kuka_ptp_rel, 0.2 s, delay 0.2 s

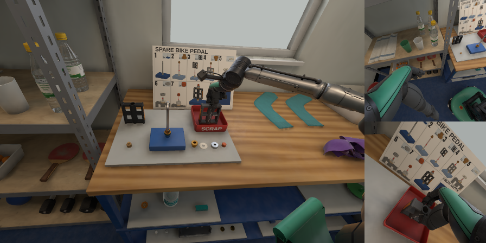R joints 108 79 -101 103 63 -63 53, 549 -425 941, -1 0 -100, 93 -38 -1, 19, tips 14 28 124, 24 64 126, 6 61 125, -10 43 56, -22 42 51. L joints 93 71 -34 96 103 -115 32, 401 346 1209, -31 -29 -91, -95 13 29, 96, tips 15 12 123, 21 -106 124, 4 -106 125, -13 -107 122, -28 -104 102. Torso joints 225. Base. Head -28 32. Camera 144 -42 1287, 67 -40 -63, -47 -88 7

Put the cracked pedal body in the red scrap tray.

R: PTP_REL {A1 0.44, A2 0.06, A3 0.46, A4 0.03, A5 0.46, A6 -0.73, A7 -0.47}
R: GRIP(34.8)
R: SET_thumb({thumb_x -0.1, thumb_y -7.4, thumb_z 0.0})
R: SET_index({index_x -0.1, index_y 7.2, index_z 0.0})
R: SET_middle({middle_x 0.0, middle_y 9.2, middle_z 0.0})
R: SET_ring({ring_x -0.1, ring_y -0.6, ring_z 1.6})
R: SET_little({little_x -0.4, little_y -0.9, little_z 0.8})
